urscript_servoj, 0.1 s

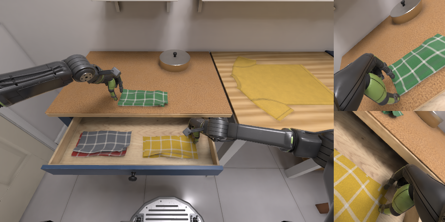R joints 58 46 -90 111 -152 57 -108, 450 -123 707, -4 8 -100, 98 20 -3, 29, tips 13 6 125, 21 55 125, 7 44 74, -10 40 66, -22 39 60. L joints 90 52 -97 97 64 -51 49, 579 222 874, 2 -9 -100, -99 13 -4, 29, tips 13 -6 124, 21 -56 126, 7 -44 74, -10 -40 66, -22 -39 60. Torso joints 343. Base. Head 0 50. Camera 100 0 1307, 64 0 -77, 0 -100 0
servoj([1.0159, 0.7994, -1.5725, 1.9452, -2.6529, 1.0019, -1.8867]) # right
rq_move(178) # right
set_thumb([0.013, 0.006, 0.125]) # right
set_index([0.021, 0.055, 0.125]) # right
set_middle([0.007, 0.044, 0.074]) # right
set_ring([-0.010, 0.040, 0.066]) # right
set_little([-0.022, 0.039, 0.060]) # right
servoj([1.5716, 0.9104, -1.6888, 1.6896, 1.1235, -0.8884, 0.8503]) # left
rq_move(178) # left
set_thumb([0.013, -0.006, 0.124]) # left
set_index([0.021, -0.056, 0.126]) # left
set_middle([0.007, -0.044, 0.074]) # left
set_ring([-0.010, -0.040, 0.066]) # left
set_little([-0.022, -0.039, 0.060]) # left
set_torso([0.343])
set_base([0.000, 0.000, 0.0000])
set_head([0.0010, 0.8733])

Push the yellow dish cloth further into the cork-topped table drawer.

servoj([1.0133, 0.7990, -1.5734, 1.9433, -2.6571, 1.0003, -1.8857]) # right
rq_move(176) # right
set_thumb([0.013, 0.005, 0.124]) # right
set_middle([0.007, 0.044, 0.075]) # right
set_little([-0.021, 0.039, 0.059]) # right
rq_move(176) # left
set_thumb([0.012, -0.005, 0.124]) # left
set_middle([0.007, -0.044, 0.075]) # left
set_little([-0.021, -0.039, 0.060]) # left
